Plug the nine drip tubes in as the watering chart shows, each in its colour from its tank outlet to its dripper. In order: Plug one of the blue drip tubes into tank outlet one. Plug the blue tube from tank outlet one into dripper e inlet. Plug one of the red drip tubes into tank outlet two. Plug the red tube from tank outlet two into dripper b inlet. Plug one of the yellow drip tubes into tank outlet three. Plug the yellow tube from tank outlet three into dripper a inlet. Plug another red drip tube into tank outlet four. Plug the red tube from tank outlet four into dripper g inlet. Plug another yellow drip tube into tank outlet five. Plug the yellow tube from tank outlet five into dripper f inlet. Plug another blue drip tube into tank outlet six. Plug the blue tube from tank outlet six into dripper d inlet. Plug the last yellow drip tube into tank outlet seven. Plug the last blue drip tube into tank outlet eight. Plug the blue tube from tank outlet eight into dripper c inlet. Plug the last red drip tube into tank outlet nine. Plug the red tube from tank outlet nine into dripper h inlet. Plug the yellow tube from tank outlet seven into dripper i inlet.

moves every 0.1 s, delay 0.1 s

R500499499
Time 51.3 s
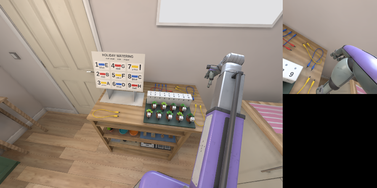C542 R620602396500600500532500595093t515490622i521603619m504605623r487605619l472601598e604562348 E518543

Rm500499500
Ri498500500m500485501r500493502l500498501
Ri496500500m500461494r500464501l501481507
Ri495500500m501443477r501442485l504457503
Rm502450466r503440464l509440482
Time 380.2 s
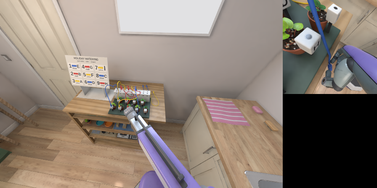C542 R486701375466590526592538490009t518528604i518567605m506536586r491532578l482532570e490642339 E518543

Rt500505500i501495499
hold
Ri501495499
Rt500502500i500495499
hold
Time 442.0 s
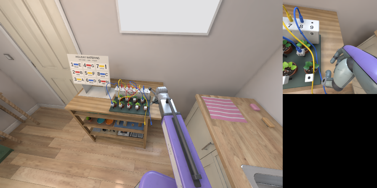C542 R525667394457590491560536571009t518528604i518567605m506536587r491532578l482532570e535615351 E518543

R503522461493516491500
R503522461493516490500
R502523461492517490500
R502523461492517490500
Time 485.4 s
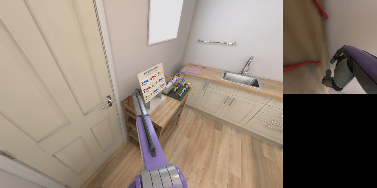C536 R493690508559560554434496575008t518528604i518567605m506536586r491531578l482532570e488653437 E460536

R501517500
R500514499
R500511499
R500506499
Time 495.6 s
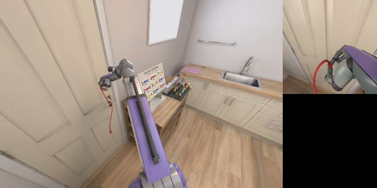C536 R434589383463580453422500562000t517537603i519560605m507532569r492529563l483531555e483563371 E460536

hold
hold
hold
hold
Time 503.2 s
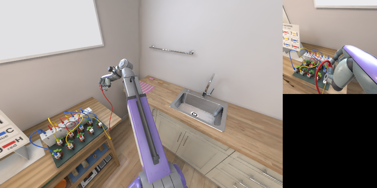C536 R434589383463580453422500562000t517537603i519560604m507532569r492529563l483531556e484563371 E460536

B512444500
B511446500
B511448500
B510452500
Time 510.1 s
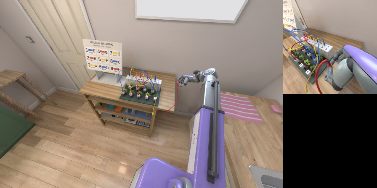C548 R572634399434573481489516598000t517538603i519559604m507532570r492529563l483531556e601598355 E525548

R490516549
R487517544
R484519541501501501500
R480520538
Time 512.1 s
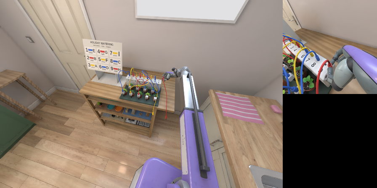C548 R552656440433572482490515598000t517537603i519559604m507532569r492529563l483531556e585618396 E525548

hold
hold
hold
hold
R490500504
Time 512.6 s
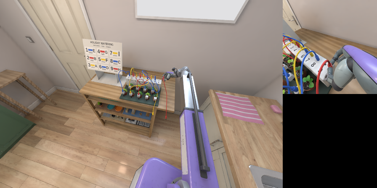C548 R552656440433572482490515598000t517537603i519559604m507532569r492529563l483531556e585618396 E525548

R480501509500500499500
R478503510
R484504508
R491505504
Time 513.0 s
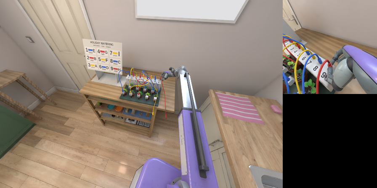C548 R546657443434573482490515598000t517537603i519559604m507532569r492529563l483531556e580618399 E525548

R497504501
R500503498
R501503498501500500500
R501503498
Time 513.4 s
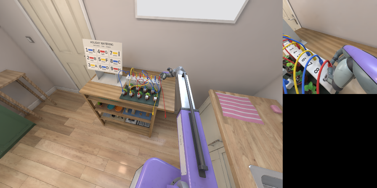C548 R544659444434573482490515598000t517537603i519559604m507532569r492529563l483531556e578620400 E525548

R501504499t502512494i503488492m500500501
Rt502514493i503486491
R500501499t502517491i503485490
Rt503519488i504484488
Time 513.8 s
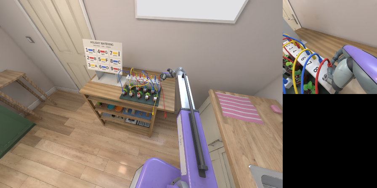C548 R544660444434573483490514599000t517537603i519558603m507532570r492529563l483531556e578622400 E525548

Rt503521486i504482486
Rt503522485i504481486
hold
R500501499
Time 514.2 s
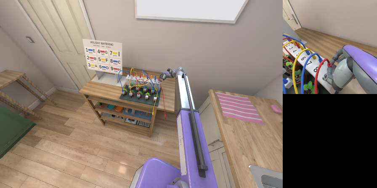C548 R544660444434573483490514599000t517537604i519558603m507532570r492529563l483531556e578622400 E525548

R500503499
R501504499
hold
R500502499
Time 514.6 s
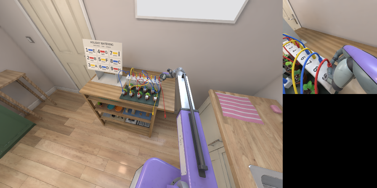C548 R544661444434573483490514599000t517537604i519558604m507532570r492529563l483531556e578622400 E525548

R500502499
hold
hold
hold
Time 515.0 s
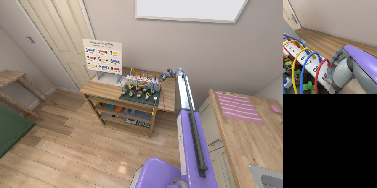C548 R544661444434573483490514599000t517537604i519558603m507532570r492529563l483531556e578622400 E525548

R500504499t504525480i505479482
R500506499t504526479i505478481
R500508499
R500509499i505478482
R500510499
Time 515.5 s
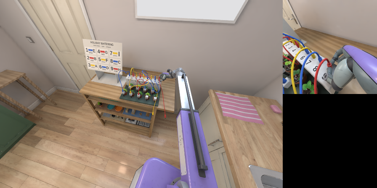C548 R544662445434573483490514599000t519537604i519558603m507532570r492529563l483531556e578623401 E525548

R500510499
hold
Rt502521485i504482488l500500501
R500502499t500508496i501494497
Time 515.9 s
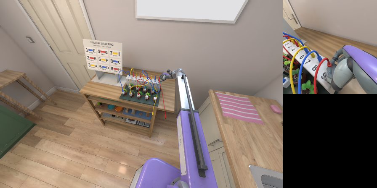C548 R544663445434573483490514599000t519537604i519558603m507532570r492529563l483531556e578624401 E525548

R500498499t500499500i500501500l501500500
R500496499l501500500
R500495499t500499500i500501500
R501491499t500499500
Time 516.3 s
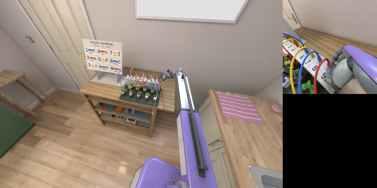C548 R544662444434573483490514598000t519535604i519560604m507532570r492529563l483531556e578623400 E525548

R501486499t500497500i500502500
R501482499t500496500i499503500
R500482499
R500488498t500499499m500501507r500500503l500501504
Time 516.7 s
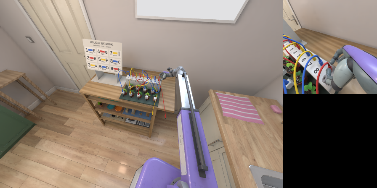C548 R544657444434573483490514599000t519532604i519563604m507532570r492529563l483531556e578620400 E525548

Ri500500501m500502509r499501510l500500505
Rt499501500i500500501m499502511r499501508l500501510
Rm499502506l500500508
Rm499502505r500502506l500501508
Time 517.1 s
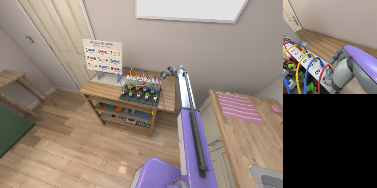C548 R544655444434573483490514598002t518532604i518563605m506534581r492530572l482531564e578617400 E525548

R504499499t500498500i500502500m500501503r500501503l500501506
R510499500m500501503r500501503
R517497500t500498500m500501503r500501502
R523494501l500501502
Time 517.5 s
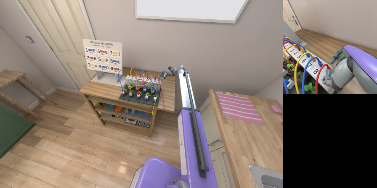C548 R546656444434573483490514598005t518530604i518565605m506535584r492531577l482532569e579617400 E525548

R525482501m500501502
R525465501
R522453496499502499500t499498500i499502500
R518454488498506497500
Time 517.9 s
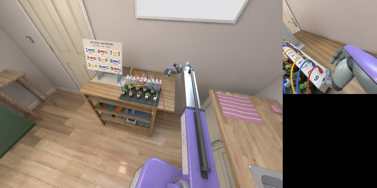C548 R555647445434573483490514599006t518530604i518566605m506536587r492532578l482532570e587612401 E525548

R512470477497511495500t500499500
R505494467496515493500
R500513462494517492500
R498521460494518492500
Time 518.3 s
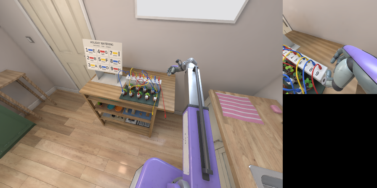C548 R559639436437577490508519598008t517528604i518567605m506537587r492532578l482532570e587599391 E525548

R498523460494518492500
R497523459494518491500
R498522460494518491500
R498522460494518491500
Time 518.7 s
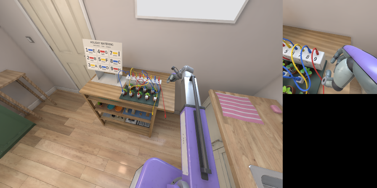C548 R559648421445583498534525591008t518529604i518567605m506537587r492532578l482532570e577603373 E525548

R497522460494518491500
R497523460494518491500
R497524460494518491500
R498524461494518491500
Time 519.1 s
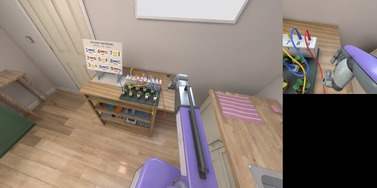C548 R558658406455589504558526577008t518529604i518567605m506537587r492532578l482532570e565608357 E525548

R497523461493518491500
R497523462493518491500
R497524461493518491500
R497524461494518491500
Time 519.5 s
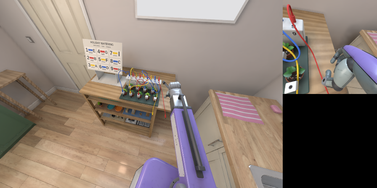C548 R557669389469595506580523555008t518529604i518567605m506537587r492532578l482532570e552616342 E525548

R497524461494518491500
R498523461493518491500
R497524462493518492500
R497524462493519492500
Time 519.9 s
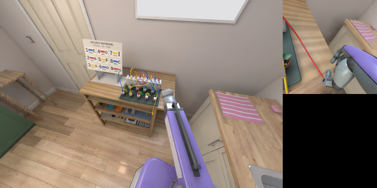C548 R556678374482598505593516532008t518529604i518567605m506537587r492532578l482532570e542624334 E525548

R497525462493519492500
R497525462493518491500
R497522465493517492500
R498518471494514494500
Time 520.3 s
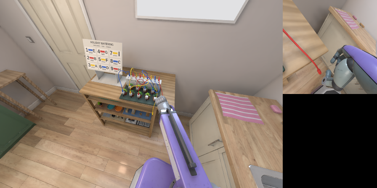C548 R556688360494600501600506507008t518529604i518567605m506537587r492532578l482532570e535632329 E525548

R499512481496509496500
R499506491
hold
R501500500499501500500
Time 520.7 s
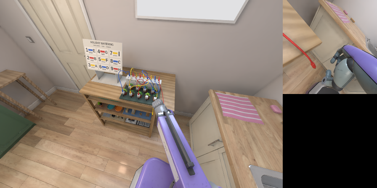C548 R555691355498600498600502499008t518529604i518567605m506537587r492532578l482532570e533636328 E525548

hold
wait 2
R500499499
R500500499
hold
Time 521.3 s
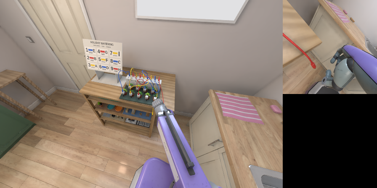C548 R555691355498600497600502498008t518529604i518567605m506537587r492532578l482532570e533636328 E525548

hold
hold
R502519506500500501500
R504535512500500502500
R503531510500500502500
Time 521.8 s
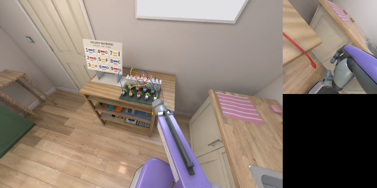C548 R556696356497600497600503498008t518529604i518567605m506537587r492532578l482532570e534641331 E525548

R502512504
hold
hold
hold
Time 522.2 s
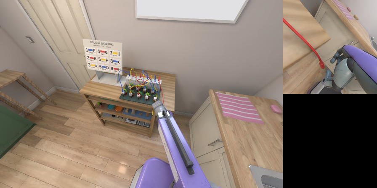C548 R556701358496600497600504498008t518529604i518567605m506537587r492532578l482532570e534644332 E525548

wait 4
R501501502500500501500
R501503505
R501507509499501501500
R500510511
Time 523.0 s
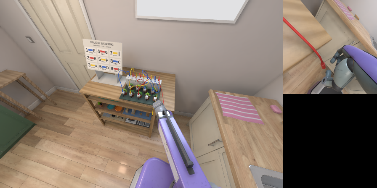C548 R556702360495600497600505498008t518529604i518567605m506537587r492532578l482532570e534644333 E525548

R500509510500500500500
R501506507
R501503503
hold
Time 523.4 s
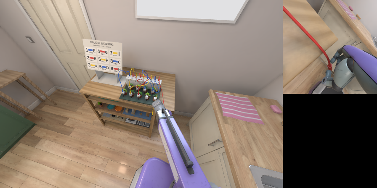C548 R556706363495600497600505498008t518529604i518567605m506537587r492532578l482532570e534647337 E525548

hold
Rt500502500i500499500
Rt500505500i501495500
hold
Ri501495500
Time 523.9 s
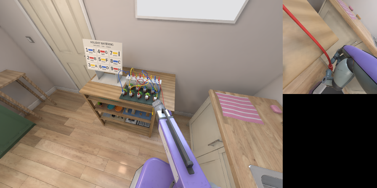C548 R556706363495600497600505498004t518532604i518565605m506537587r492532578l482532570e534648338 E525548

Ri500495499
Rt500501500i500495499
Rt500502500i501495499
Rt500501498i500498498r500499499
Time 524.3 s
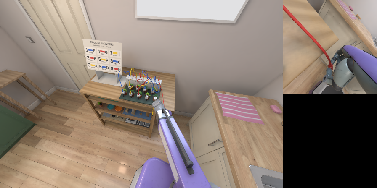C548 R556706363495600497600505498000t518534605i519559605m506537587r492532578l482532570e534648338 E525548

Rt501507495i502493495m500498497r500499496l501499497
Rt501512493i502489492m500498496l501499496
R501497499t501512493i502488492m500498496r500499496l502499496
R501486499t501513494i502487492m500498496r500499496l502500496
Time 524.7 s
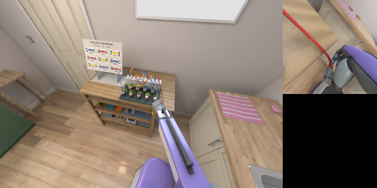C548 R556706363495600497600505498000t518536603i519558603m506535584r492531575l482531567e534648338 E525548

R502474498i502486492m500498496r500499496l502500496
R502462497m500499496r500499496l501499496
R502454497t503510496i501487492m500499496r500499496l500499496
R500446499502500500500t503511494i502486490m500499496r500499496l500499496
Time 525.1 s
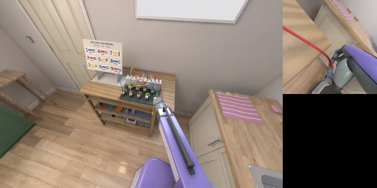C548 R557695363495600497600505498000t517537603i520558605m506533579r492530571l484531562e535640337 E525548

R497441502503499501500t503512493m501499496r500499496
R494439504504499501500m501499496r500499496l500501498
R491440506504499501500m500499496r500500496
R485442509507499502500
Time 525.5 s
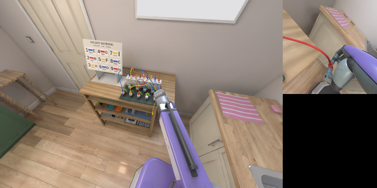C548 R554669364494600501600506499000t518537603i519558604m507532573r492528566l483531558e534617335 E525548

R478446512510498502500t501512493m500500497r500500497l501500499
R469452515513497503500
R462459517516496504500
R458468520518495505500
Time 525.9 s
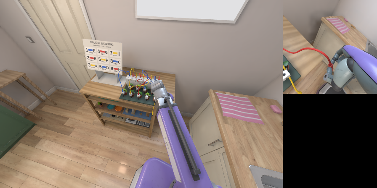C548 R545651370490598514600509503000t518537603i519558604m507532571r492528565l484531556e529605334 E525548

R457477521520495505500
R457488522521495505500
R459500522521495505500
R462511523521495505500
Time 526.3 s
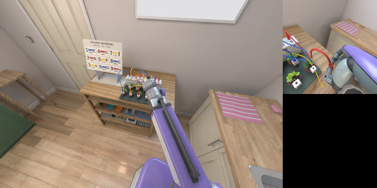C548 R526644381482589541598513514000t518537603i519558604m507532571r492528564l484531556e516601329 E525548

R466519523520495506500
R474531522518496505500
R482539519514496504500
R491536513508497503500
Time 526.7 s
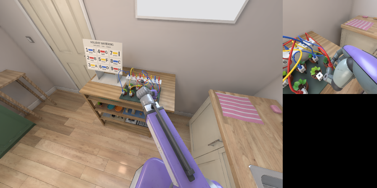C548 R515654390475576560596515522000t518537603i519558604m507532570r492528564l484531556e511615328 E525548

R496526508504499502500
R500513503
R500504501
hold
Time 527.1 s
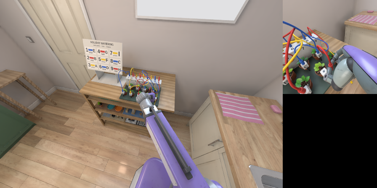C548 R514661392473574562596515523000t518537603i519558604m507532570r492528564l484531556e510622329 E525548

hold
hold
R498507509501500498500
R496514518502500497500
R495515521
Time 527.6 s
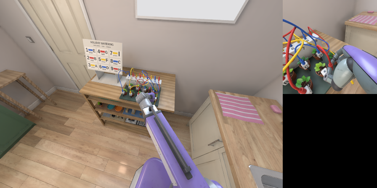C548 R513663395474574562596514524000t518537603i519558604m507532570r492528564l484531556e510623330 E525548

R497510515
R499506507
R500504502
R500503500
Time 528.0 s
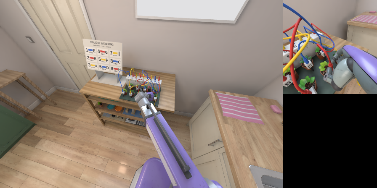C548 R512667400475573563596512524000t518537603i519558604m507532570r492528564l484531556e507627336 E525548

R500503499
R501503499
R501503499
hold
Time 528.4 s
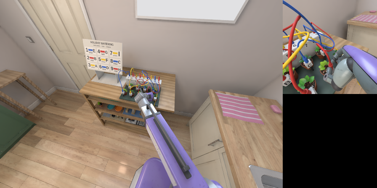C548 R512669400475573563596512524000t519537603i519558604m507532570r492528564l484531556e507629336 E525548

hold
hold
R501504500t501517489i504481485m500501500l500500501
R501505500t502518489i505480484r499501498
R501505500t502519488
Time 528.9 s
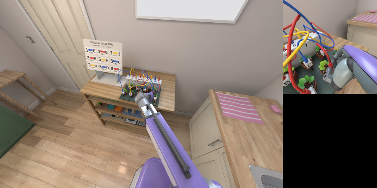C548 R512669400475573563596512524000t519537603i519558603m507532570r492529564l483531556e507629336 E525548

Rt501519488m500500499
hold
hold
R500506499t502523484i506478481
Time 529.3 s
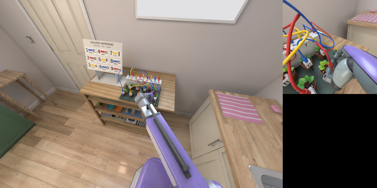C548 R512669401475573563596512524000t519537603i519557603m507532570r492529564l483531556e507629336 E525548

R500508499t502524483i506477480
R500508500
R500509500
R500510500t502524482
